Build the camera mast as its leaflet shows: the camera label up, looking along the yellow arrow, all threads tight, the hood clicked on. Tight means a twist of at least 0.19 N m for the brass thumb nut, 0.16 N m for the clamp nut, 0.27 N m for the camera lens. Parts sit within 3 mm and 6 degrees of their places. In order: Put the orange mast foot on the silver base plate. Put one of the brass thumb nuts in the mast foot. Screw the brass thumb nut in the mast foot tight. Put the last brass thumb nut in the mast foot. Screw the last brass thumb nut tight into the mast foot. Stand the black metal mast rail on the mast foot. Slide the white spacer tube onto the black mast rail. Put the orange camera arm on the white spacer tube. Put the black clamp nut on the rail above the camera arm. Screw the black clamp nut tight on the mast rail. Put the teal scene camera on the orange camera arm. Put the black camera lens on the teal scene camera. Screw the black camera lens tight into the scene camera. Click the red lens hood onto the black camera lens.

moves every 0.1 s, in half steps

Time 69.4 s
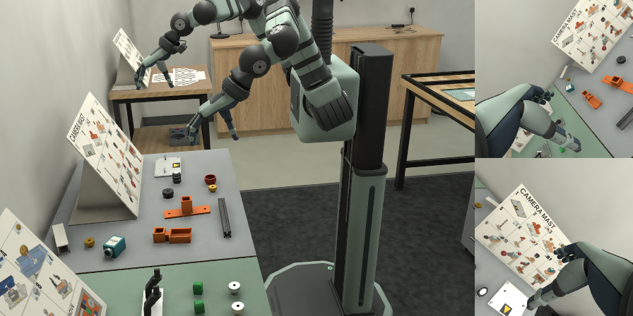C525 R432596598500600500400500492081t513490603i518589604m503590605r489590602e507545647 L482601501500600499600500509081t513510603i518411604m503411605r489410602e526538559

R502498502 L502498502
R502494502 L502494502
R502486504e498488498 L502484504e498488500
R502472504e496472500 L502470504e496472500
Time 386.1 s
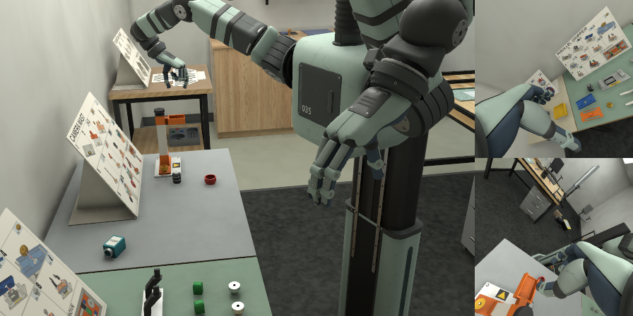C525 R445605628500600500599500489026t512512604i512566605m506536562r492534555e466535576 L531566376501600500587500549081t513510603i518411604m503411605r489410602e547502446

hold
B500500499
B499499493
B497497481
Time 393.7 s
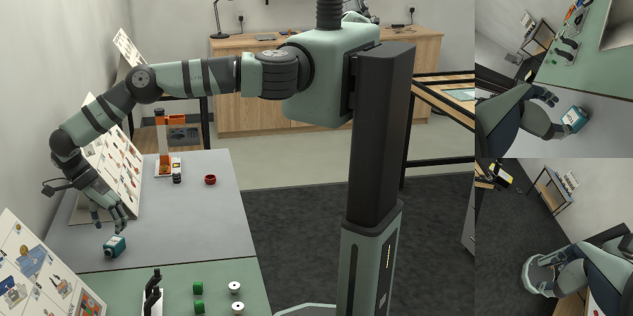C525 R624605703500600500528500404026t512512604i512566605m506536562r492534555e584535663 L414656495501600500406501535046t513490605i520432605m505432605r492466556e444571512

L502512498
L504508500
L502506500
L500506500
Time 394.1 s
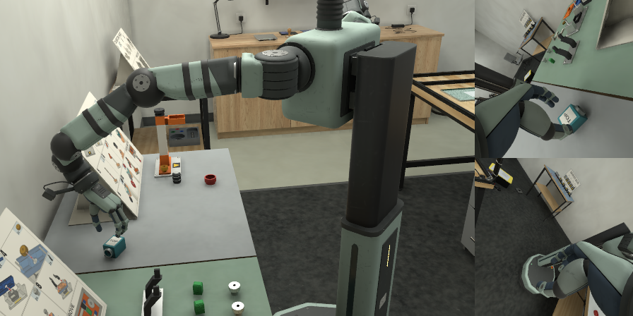C525 R624605703500600500528500404026t512512604i512566605m506536562r492534555e584535663 L414658495501600500406501535046t513490605i520432605m505432605r492466556e444573511

L502504498
L504502498
hold
L502500500
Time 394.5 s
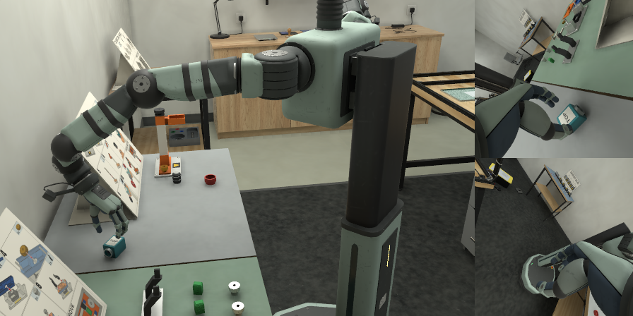C525 R624605703500600500528500404026t512512604i512566605m506536562r492534555e584535663 L414659495500600500406501534046t513490605i520432605m505432605r492466556e444574511

hold
L502500498
hold
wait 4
L506498497
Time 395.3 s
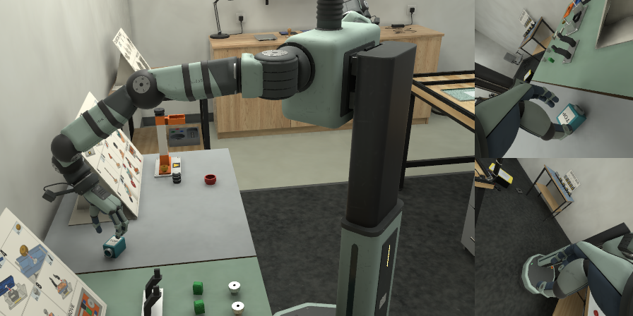C525 R624605703500600500528500404026t512512604i512566605m506536562r492534555e584535663 L414659495500600500406501534046t513490605i520432605m505432605r492466556e444574511

hold
hold
hold
L510510503
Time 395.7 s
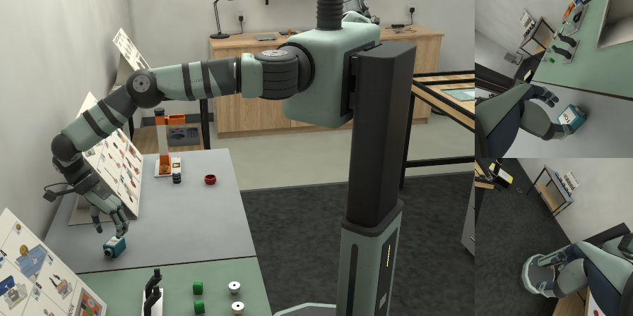C525 R624605703500600500528500404026t512512604i512566605m506536562r492534555e584535663 L415659495500600500406500534046t513490605i520432605m505432605r492466556e444573511

L517520504500502502500
L514528502
L508532501
L504530500
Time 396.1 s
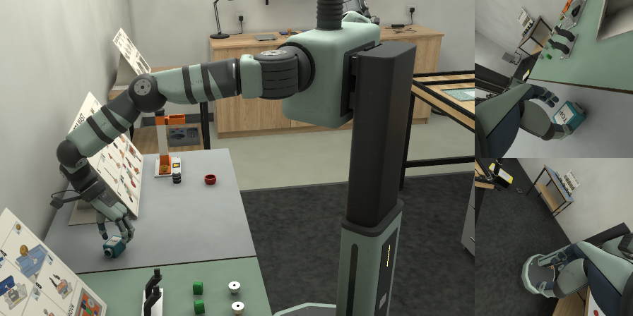C525 R624605703500600500528500404026t512512604i512566605m506536562r492534555e584535663 L417666496500600499406500535046t513490605i520432605m505432605r492466556e445577514

L502522498
L502510498
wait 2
Lt500498500i500502500m500502500
Lt500494500i500505500m500505500
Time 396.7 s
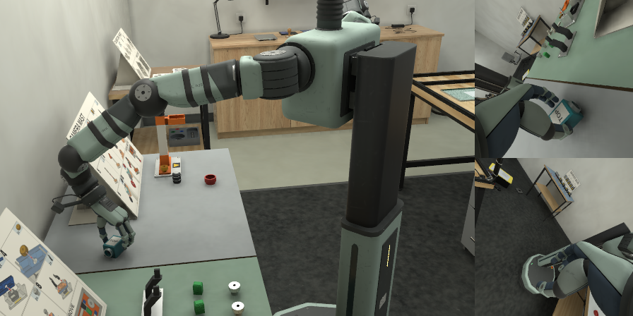C525 R624605703500600500528500404026t512512604i512566605m506536562r492534555e584535663 L417668496500600500406500535045t513490605i520432605m505432605r492466556e445579513

L502500498
Lt500499500i500505500m500505500
Lt500502500i500505500m500505500
Li500505500m500505500
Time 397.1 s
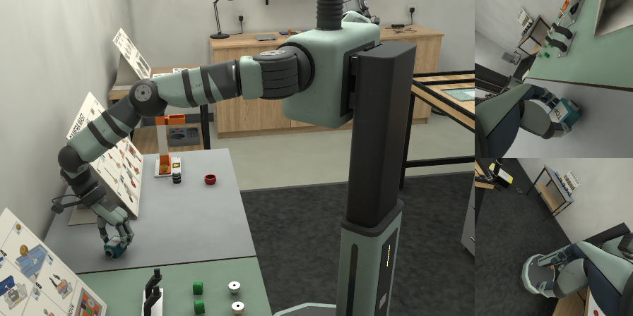C525 R624605703500600500528500404026t512512604i512566605m506536562r492534555e584535663 L417668496500600500406500535036t513487605i520438605m505438605r492466556e445580513

Li500505500m500505500
Li500505500m500505500
Li500505500m500505500
Li500505500m500505500
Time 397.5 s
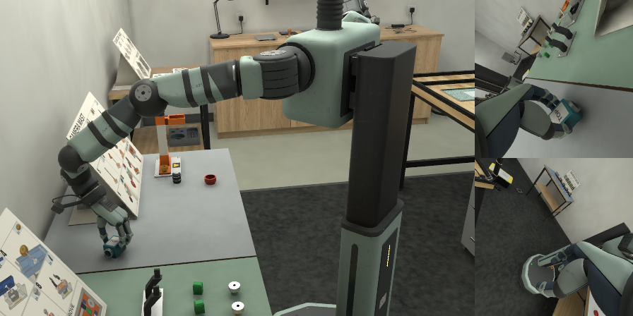C525 R624605703500600500528500404026t512512604i512566605m506536562r492534555e584535663 L417668495500600500406500535033t513489605i520443606m505444605r492466556e445580513

Lt500498500i500501500m500501500
Lt501485498i499505499m500504498r500500499
Lt502473494i499510497m500509496r500500497
Lt503466489i498514494m499514493
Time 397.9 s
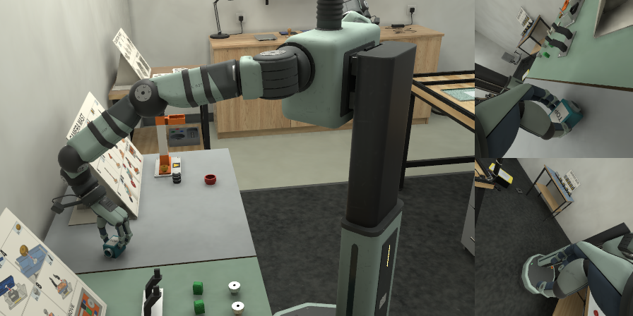C525 R624605703500600500528500404026t512512604i512566605m506536562r492534555e584535663 L417668496500600500406500535029t513486605i520445606m506445605r492466554e445580513

Lt503468490i498515494
Lt503467490i498518494m499517493r500500498
Li498518494r500500498
Lr500500498
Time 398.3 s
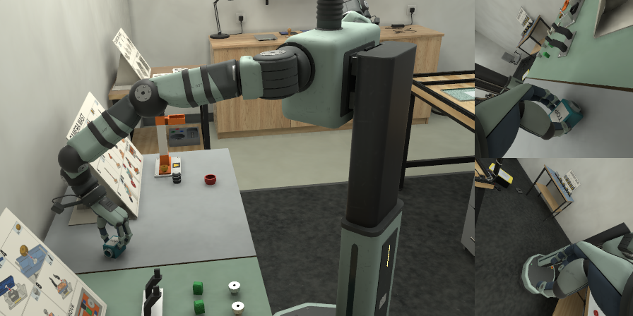C525 R624605703500600500528500404026t512512604i512566605m506536562r492534555e584535663 L417668495500600500406500535028t513486605i521446605m506445605r492466551e445580513

hold
L502494500t503467489m499516493r500500498
L505470505500496500500
L506440517500492500500
L511418543500480500500r500499498
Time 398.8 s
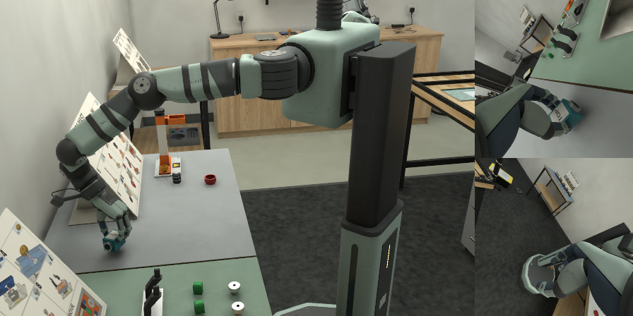C525 R624605702500600500528500404026t512512604i512566605m506536562r492534555e584535663 L417662497499600500405500532028t513486605i521446605m506445605r492466549e444574515

L520410566500468500500
L524416582500460500500
L525426592500456500500
L526434600502452498500r500499499
